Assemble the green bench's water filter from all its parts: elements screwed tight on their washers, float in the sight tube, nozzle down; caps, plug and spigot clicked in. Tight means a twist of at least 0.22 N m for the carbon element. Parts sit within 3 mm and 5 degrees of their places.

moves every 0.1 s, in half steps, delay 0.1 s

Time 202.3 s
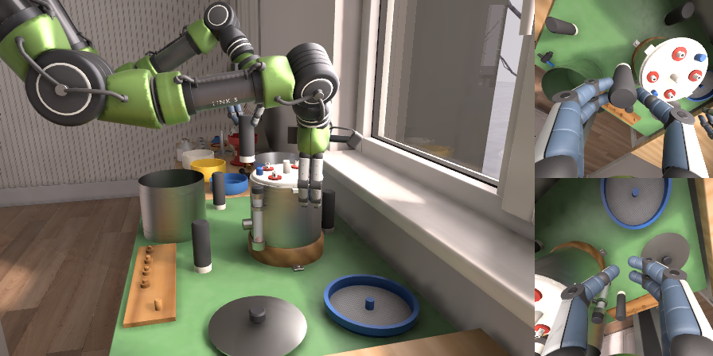C517 R521562424500600500477500403012t500485645i512514646m488514646e431509396 L491531488500600500576500435030t500523645i512477647m488476646e403514498

L560412430498494499500
L545472444
L527530465500496500500
L510566484
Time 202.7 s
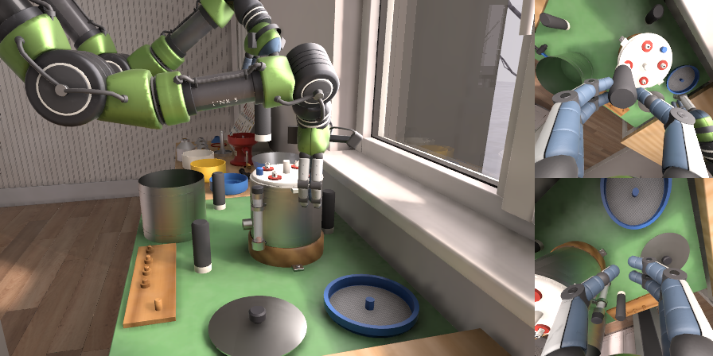C517 R521562424500600500477500403012t500485645i512514646m488514646e431509396 L500520478500600500578500437030t500523645i512477647m488476646e412508494

L501564496501498498500
L497540501
L497520501
hold
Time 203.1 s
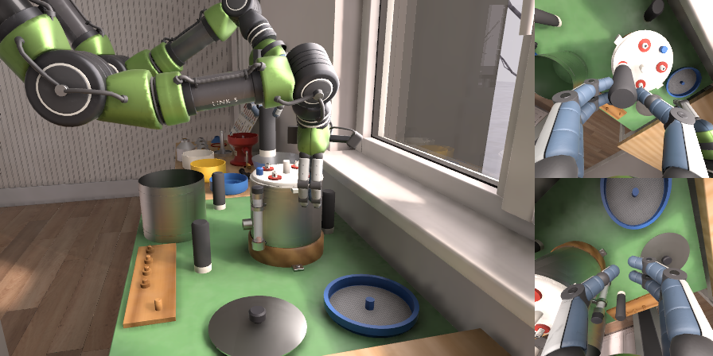C517 R521562424500600500477500403012t500485645i512514646m488514646e431509396 L501530476500600500579500438030t500523645i512477647m488476646e409510493

hold
hold
hold
L497508501
L495518502498500499500
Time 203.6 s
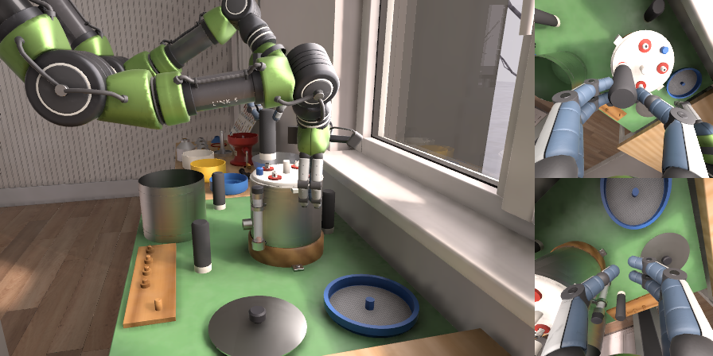C517 R521562424500600500477500403012t500485645i512514646m488514646e431509396 L502531476500600500579500438030t500523645i512477647m488476646e409510493

L495526502
L495524502
L497516501
L497508501500504500500
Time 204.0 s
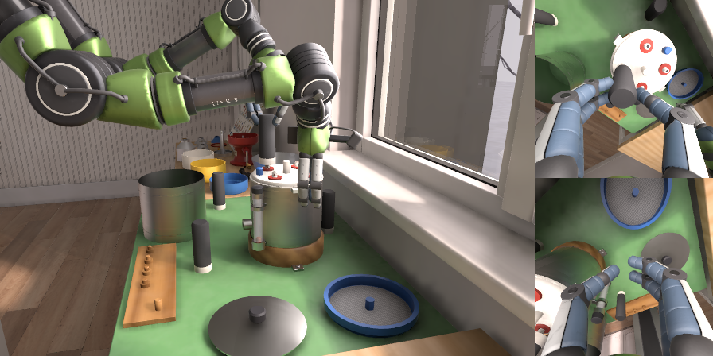C517 R521562424500600500477500403012t500485645i512514646m488514646e431509396 L501535477500600499579500438030t500523645i512477647m488476646e407511494

L498502499500522500500
L498500499500544500500
L498500499500564500500
L498500499500576500500
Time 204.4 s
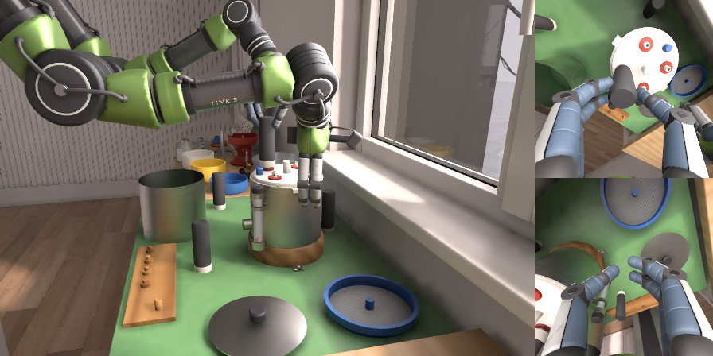C517 R521562424500600500477500403012t500485645i512514646m488514646e431509396 L501535477500600500573500431030t500523645i512477647m488476646e408511494

L498500499500580500500
L496500501500578500500
L497500501498570499500
L497500501498558499500
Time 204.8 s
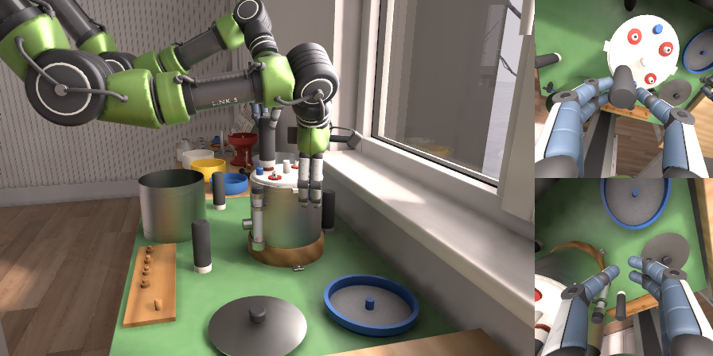C517 R521562424500600500477500403012t500485645i512514646m488514646e431509396 L501535476500600500533500406030t500523645i512477647m488476646e414507496

L498500499497538501500
hold
hold
L497500501500502500500
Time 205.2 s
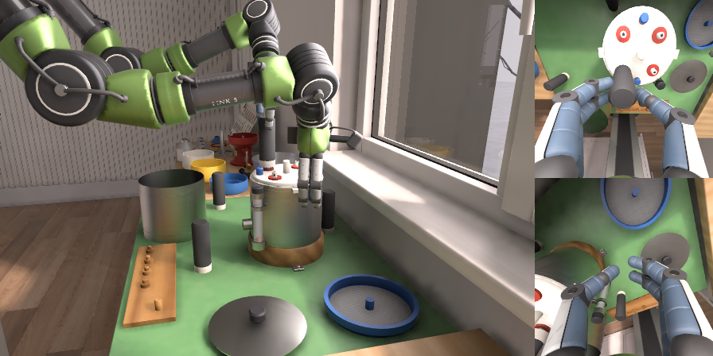C517 R521562424500600500477500403012t500485645i512514646m488514646e431509396 L501535476500600499513499401030t500523645i512477647m488476646e416505496

hold
hold
R498478499t500499500m500501500 Lt500494499i500506499m500505499
R498452499501502498500 Lt500499500i500501500m500501500
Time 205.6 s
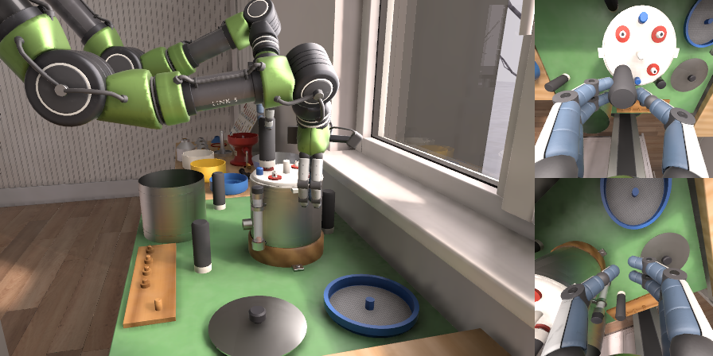C517 R521562424500600500477500403012t500485645i512514646m488514646e431509396 L501535476500600499512499401030t500523645i512477647m488476646e416505496

R498420499 Lt500501500i500498500m500498500
R497396501503502497500 L498496499t500503500i500497500m500497500
R497380501 L498478499t500503500i500496500m500496500
R497370501503502497500 L505456504500498500500t500508500i500491500m500492500
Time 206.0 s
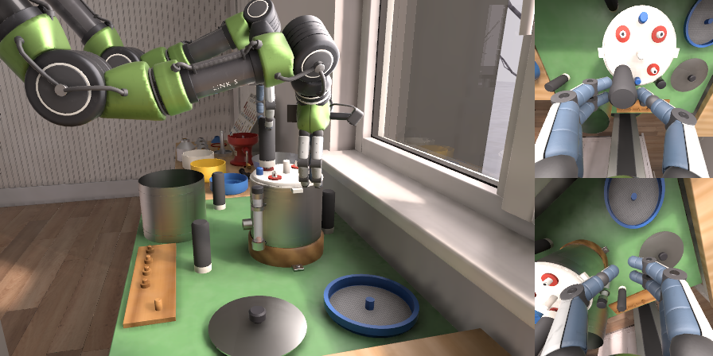C517 R521550424501600501476501403013t500484645i512514646m488515646e431509396 L501535476499600499512499401035t500526645i512475647m488474646e416505496

R498366499 L533442516500492500500
R496366499501502498500 L566444529500482500500t500506500
R498364499501502498500 L596452542500476500500
R497366501503502497500 L612462550501472498500
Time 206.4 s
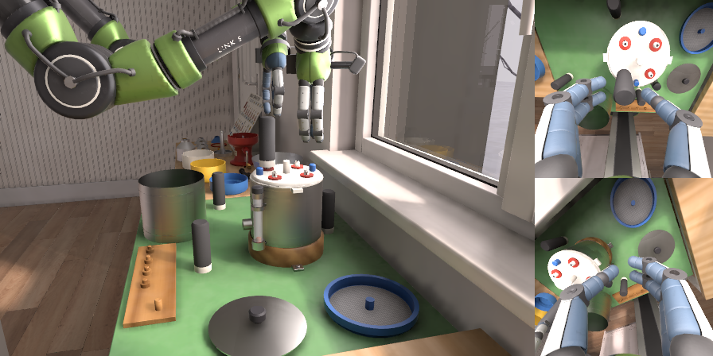C517 R521529424503600502475503403013t500484645i512514646m488515646e435506396 L507527479499600499517499401050t500534645i512467647m488467646e421501497

R497374501 L618466552501470498500
R496386499503502499500 L618468552501468498500
R496408499501502498500 L612468550501470498500
R496430499 L601470546501472498500
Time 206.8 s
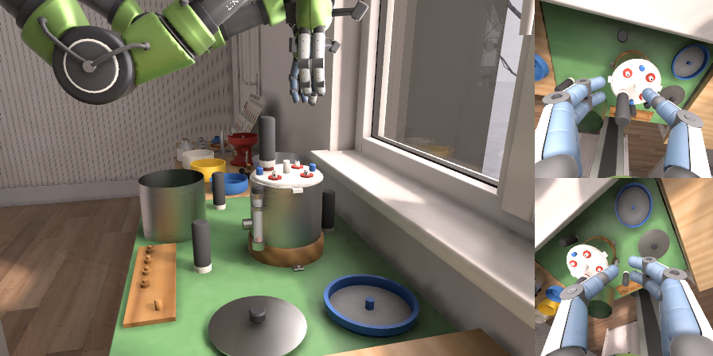C517 R521509424504600504474505404013t500484645i512514646m488515646e441502396 L526522487499600499533500406051t500534645i512467647m488467646e434487500

R496458501 L580476537501478496500
R497478501 L558482527501484496500
L533488516
L514492509501496498500
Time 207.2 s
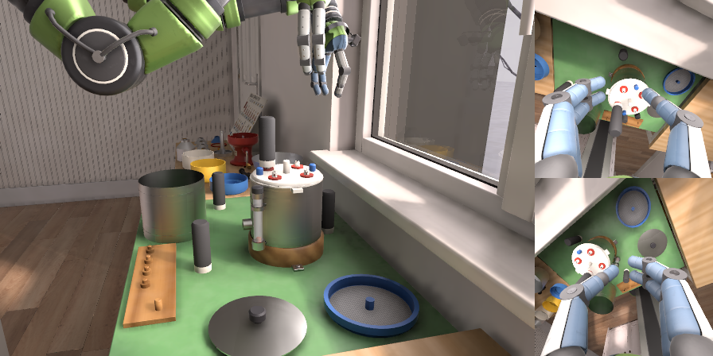C517 R521502424505600504473505404013t500484645i512514646m488515646e444498397 L540518493500600500544500410051t500534645i512467647m488467646e446466503

L501496503
hold
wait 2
R498502499 L496500501
R497508501e502506501 L496508501e504498499
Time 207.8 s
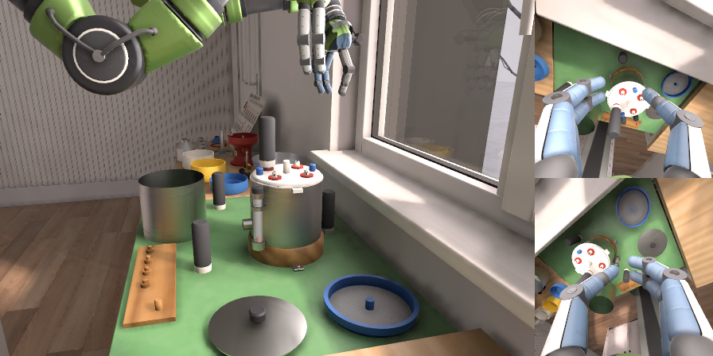C517 R521502424505600503473505404013t500484645i512514646m488515646e444498397 L541518494500600500545500411051t500534645i512467647m488467646e446465503

R497518501e502518501 L494518500e504510499
R496530501e504530501 L494530500e504524499
R497542501e504542499 L494542500e504534499
R498554499e502550501 L496554501e504540499
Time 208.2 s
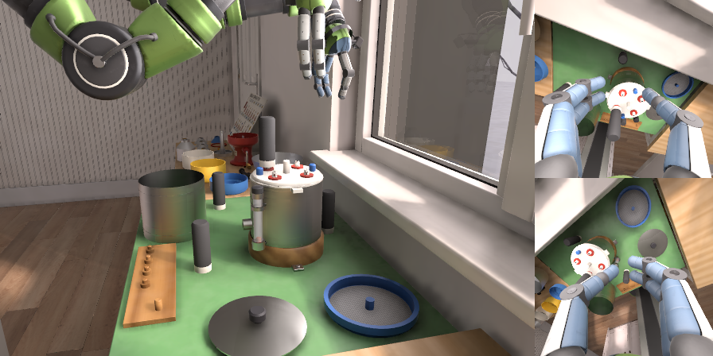C517 R521505424505600503473505404013t500484645i512514646m488515646e444501397 L541521494500600500545500411051t500534645i512467647m488467646e446467503

R498566499e498556499 L496564501e504544499
R498562499e498556499 L496562501e504544499
R496558501e500554500 L496556501e504544499
R497552501e502552501 L496552501e504546499
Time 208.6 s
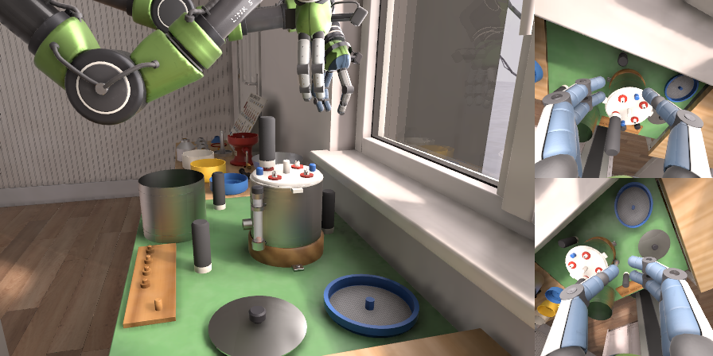C517 R521515424505600503473505404013t500484645i512514646m488515646e444510396 L541531494500600500545500411051t500534645i512467647m488467646e446476503

R497554501e502554501 L494552500e504546499
R497556501e502554501 L494554500e504546499
R498554499e502552501 L496554501e504544499
R498554499e502554501 L496554501e504544499
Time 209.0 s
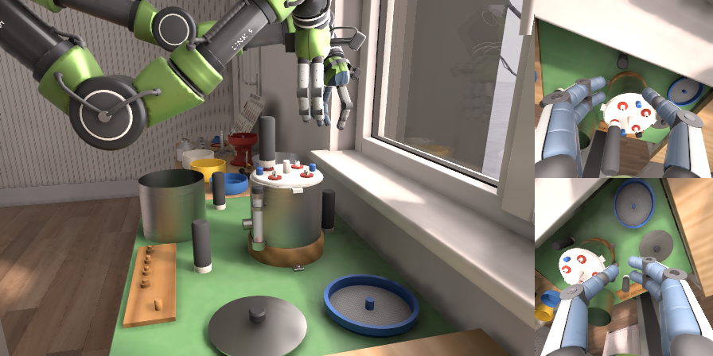C517 R521525424505600503473505404013t500484645i512514646m488515646e443521397 L541541494500600500545500411051t500534645i512467647m488467646e446487503

R498552499e504552499 L496552501e504546499
R497554501e502554501 L496554501e504546499
R497552501e504554501 L494552500e504546499
R497554501e502554501 L496554501e504546499
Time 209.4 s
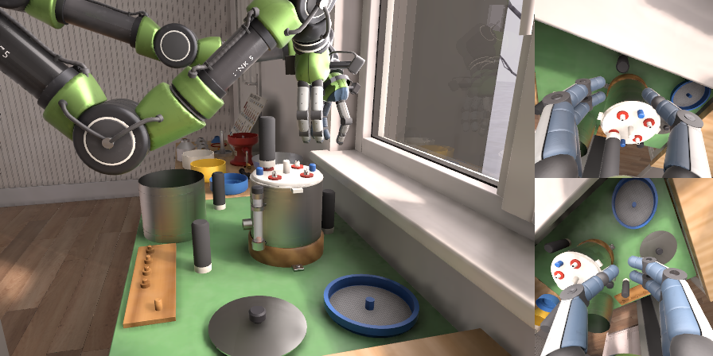C517 R521534424505600504473505404013t500484645i512514646m488515646e444530396 L541550494500600500545500411051t500534645i512467647m488467646e446496503

R497554501e502554501 L496554501e504548499
R496556499e502556501 L496556501e504548499
R498556499e503556499 L496554499e504548499
R498556499e503556499 L496554499e504550499
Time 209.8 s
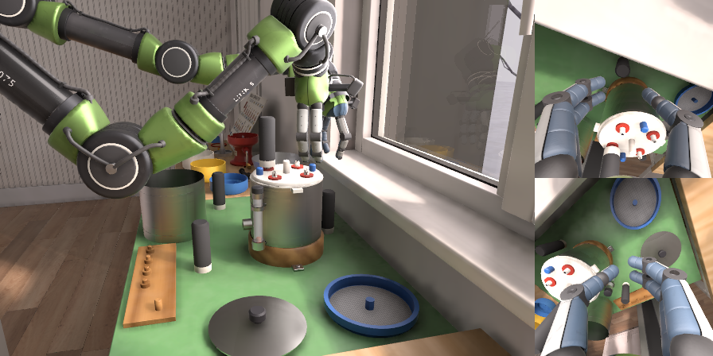C517 R521543424505600503473505404013t500484645i512514646m488515646e444539396 L541559494500600500545500411051t500534645i512467647m488467646e446505503

R497558501e502558501 L494558498e504550499
R497556501e502556501 L494556500e503550499
R497556501e502554501 L494554500e502548501
R497552501e502552501 L496552501e504546501
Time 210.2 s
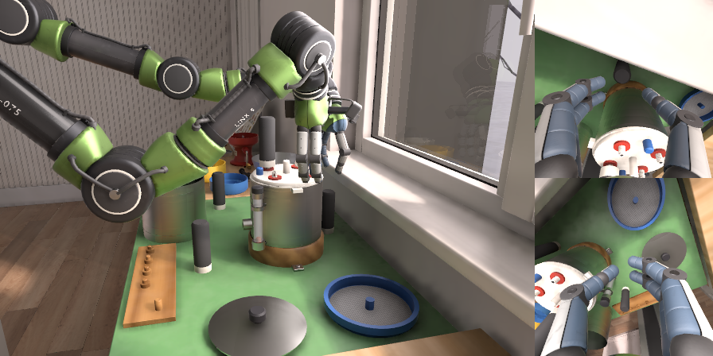C517 R521551424505600504473505404013t500484645i512514646m488515646e444546396 L541567493500600500545500411051t500534645i512467647m488467646e446512503

R498550499e504552499 L496550501e504546501
R498542499e508550501 L496542501e504546499
R498532499e508540501 L496532501e504536499
R497520501e506526500 L496518501e504520499
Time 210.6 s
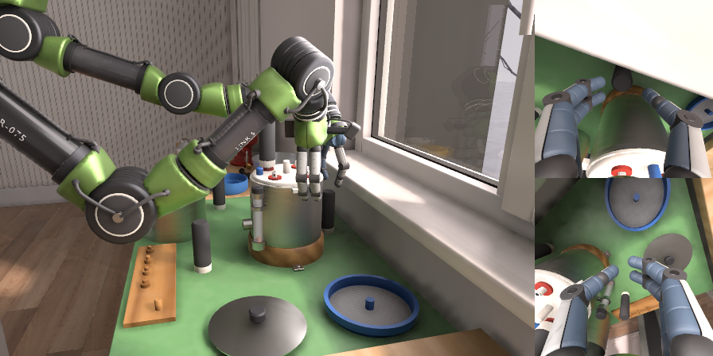C517 R521560424505600504473505404013t500484645i512514646m488515646e444557397 L541576494500600500545500411051t500534645i512467647m488467646e446523503

hold
hold
hold
hold
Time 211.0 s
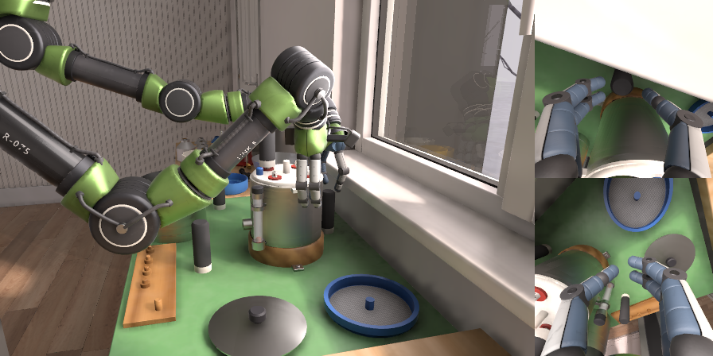C517 R521562424505600504473505404013t500484645i512514646m488515646e444558397 L541578494500600500545500411051t500534645i512467647m488467646e446525503

R498500499 L494518500t500496500i500505500m500505500
L494534500
L492548499t500495500i500505500
L494546500t500496500i500506500m500505500
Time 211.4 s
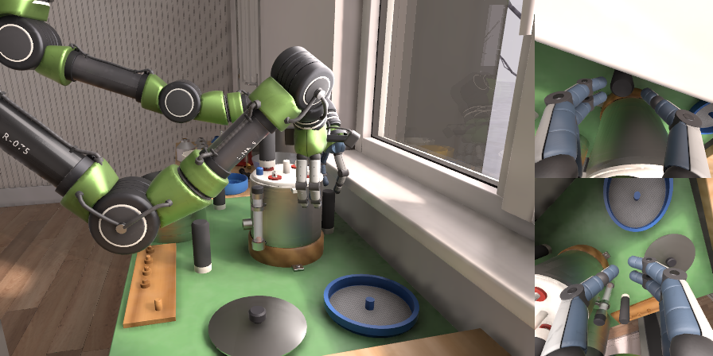C517 R521562424505600504473505404013t500484645i512514646m488515646e444558397 L541580494500600500545500411045t500532645i512470647m488470646e446525503

L494532500t500496500i500506500m500505500
Lt500496500i500506500
Lt500496500i500506499m500504500
Lt500496500i500506499m500504500
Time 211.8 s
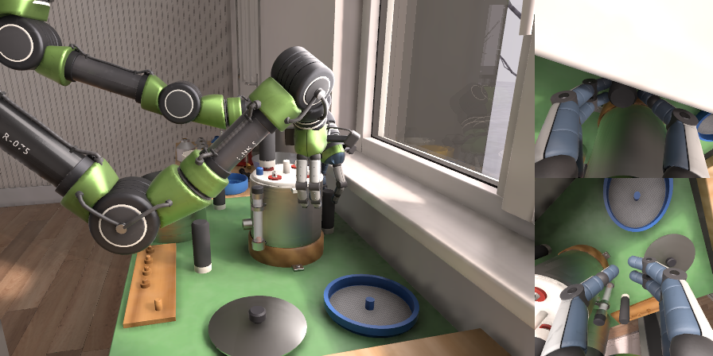C517 R521562424505600503473505404013t500484645i512514646m488515646e444558397 L541586494500600500545500411035t500527645i512476647m488475646e446526503

Lt500501500i500501500m500504500
Lt500498500i500502500m500501500
Lt500492498i500506499m500504499
Lt500487496i500509497m500507498
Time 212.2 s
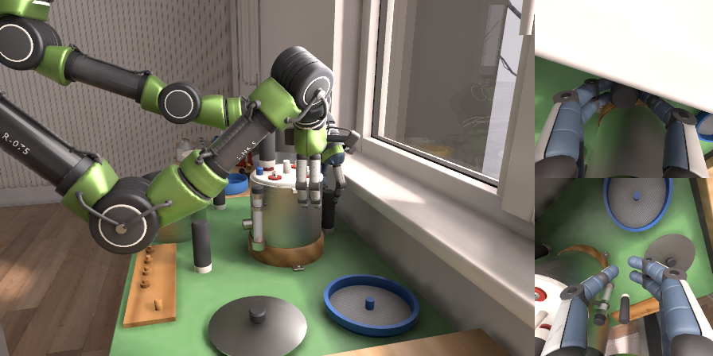C517 R521562424505600503473505404013t500484645i512514646m488515646e444558397 L541587494500600500545500411032t500526645i512478647m488477647e446526503

L496488501t500487495i500510496m500509497
L496476501t500487496i500512496m500510497
L496474501
Lt500488497
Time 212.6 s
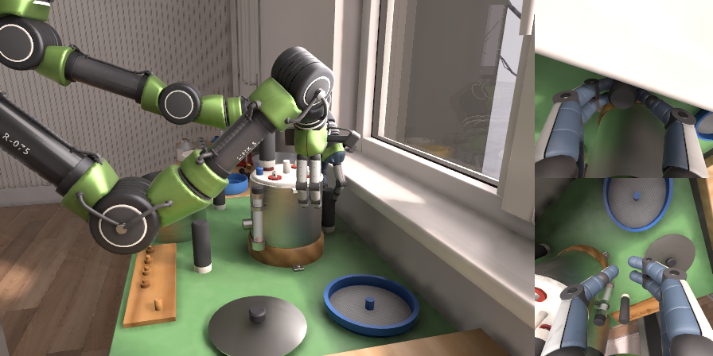C517 R521562424505600503473505404013t500484645i512514646m488515646e444558397 L541585494500600500545500411030t500524644i512478646m488477646e446526503

hold
hold
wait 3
L494496500
hold
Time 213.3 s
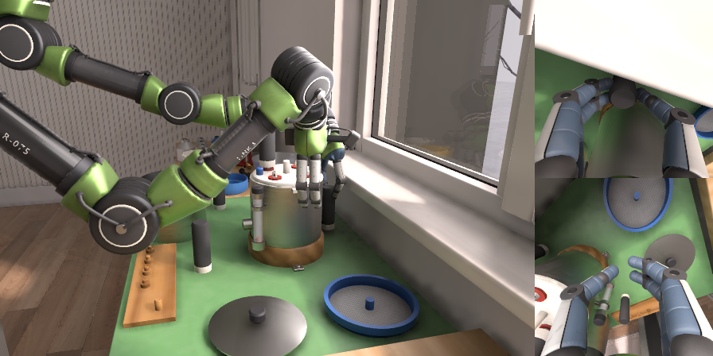C517 R521562424505600503473505404013t500484645i512514646m488515646e444558397 L541584494500600500545500411030t500524645i512478646m488477646e446526503

hold
L494496500
hold
hold
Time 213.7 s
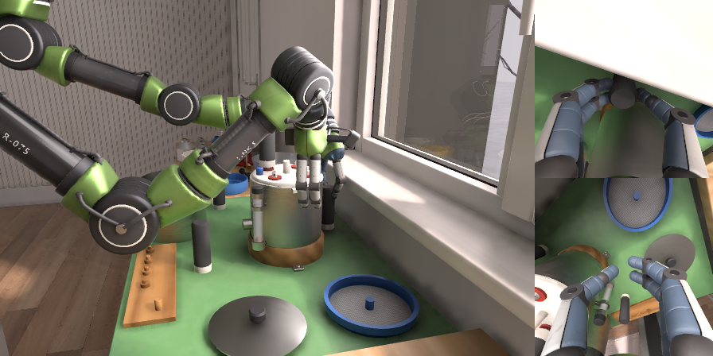C517 R521562424505600503473505404013t500484645i512514646m488515646e444558397 L540584494500600500545500411030t500524645i512478646m488477646e446527503

hold
R497496501 L496496501
R497490501e502488501 L496488501e504482499
R497478501e502478501 L496478501e504470499
R498466499e502464501 L496464499e504456499
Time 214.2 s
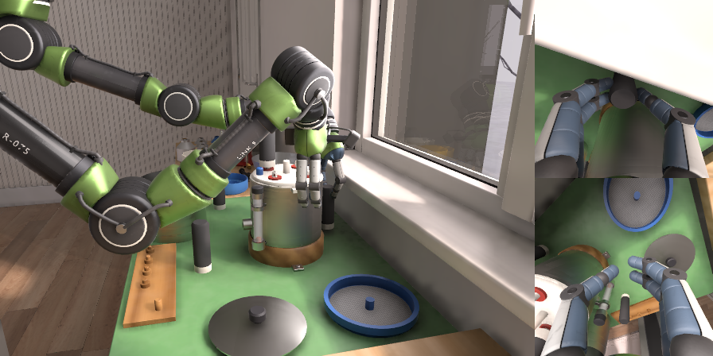C517 R521562424505600503473505404013t500484645i512514646m488515646e444557397 L540583494500600500545500411030t500524645i512478646m488477646e446526503

R496454499e502454501 L496454499e504446499
R496442499e504446499 L496442499e504440499
R498434499e506440500 L496434501e504438499
R497434501e506438500 L496432501e503438499
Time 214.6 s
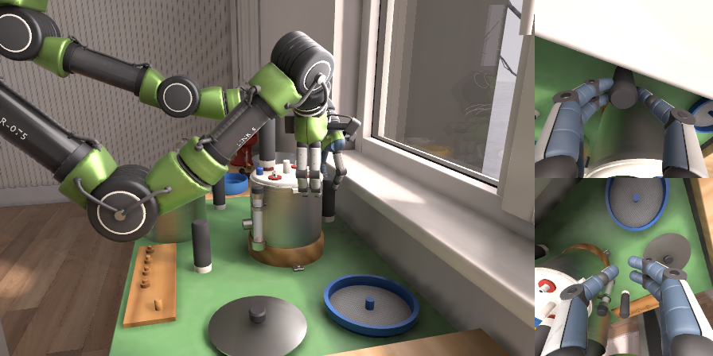C517 R521556424505600503473505404013t500484645i512514646m488515646e444552397 L540577493500600500545500411030t500524645i512478646m488477646e446521503

R497438501e504440499 L496436501e503436499
R497442501e502442501 L496440501e504436499
R498446499e502444501 L496444501e504436499
R498448499e502444501 L496446501e504438499
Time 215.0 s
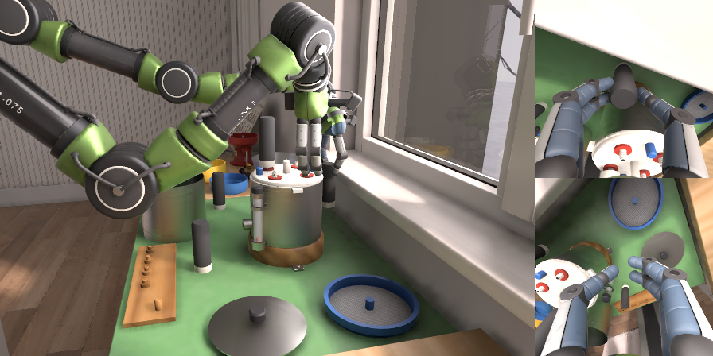C517 R521545424505600504473505404013t500484645i512514646m488515646e445541397 L540566494500600500545500411030t500524645i512478646m488477646e446510503

R498446499e502444501 L496444501e504438499
R497446501e502444501 L496444501e503438499
R497444501e502444501 L494444500e503438499
R497442501e502442501 L494442500e504436499
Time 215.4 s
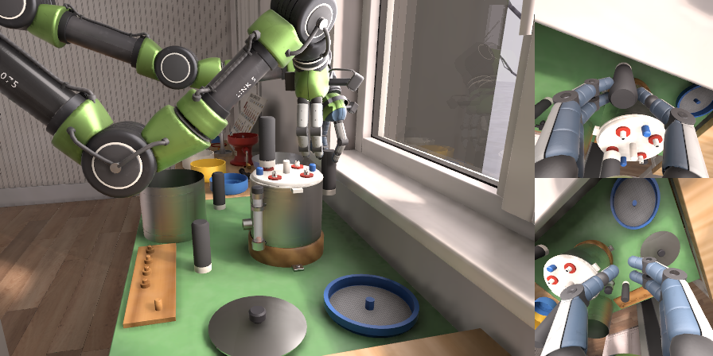C517 R521536424505600503473505404013t500484645i512514646m488515646e445532397 L540557494500600500545500411030t500524645i512478646m488477646e445502503

R497444501e502442501 L494444500e504434499
R498442499e502442501 L496440501e504432499
R498442499e503442499 L496440501e504434499
R496444499e502442501 L496442499e504434499
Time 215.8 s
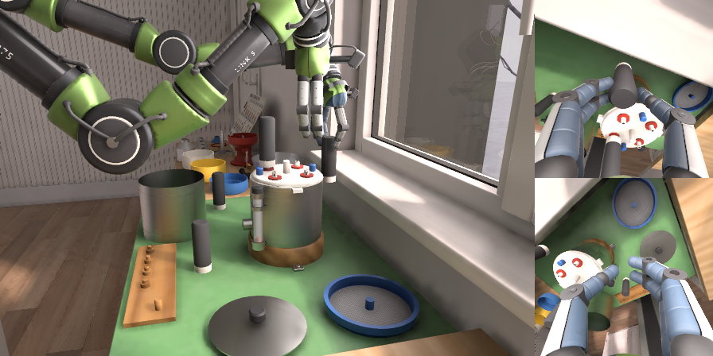C517 R521528424505600503473505404013t500484645i512514646m488515646e445525397 L540550494500600500545500411030t500524645i512478646m488477646e445495503

R496444501e502442501 L496442499e504434499
R496444501e502442501 L496444501m500511497e504434499
R497442501e504442501 L496442501e504434499
R497444501e502442501 L496444501e504436499
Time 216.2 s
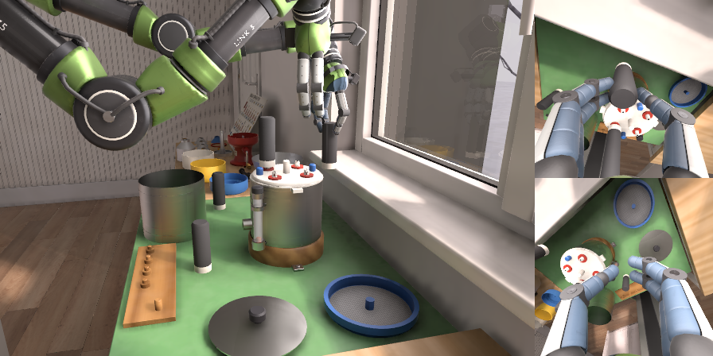C517 R521520424505600503473505404013t500484645i512514646m488515646e445517397 L540541493500600500545500411030t500524645i512478646m488477646e445486503

R498444499e504442501 L494442500e504436499
R498444499e502442501 L494442500e504434499
R498444499e502442501 L494442500e504434499
R497448501e500444500 L496446501e504432499
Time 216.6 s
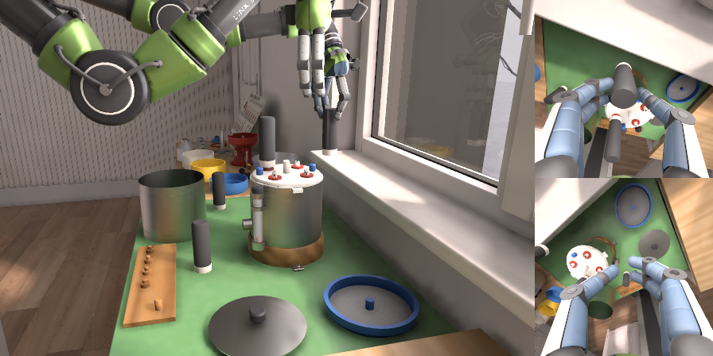C517 R521510424505600503473505404013t500484645i512514646m488515646e445505397 L540531494500600500545500411030t500524645i512478646m488477646e445475503

R496456501e498448499 L496454501e504434499
R496466501e498460499 L496466501e504446499
Re500474500 L496478501e504462499
hold
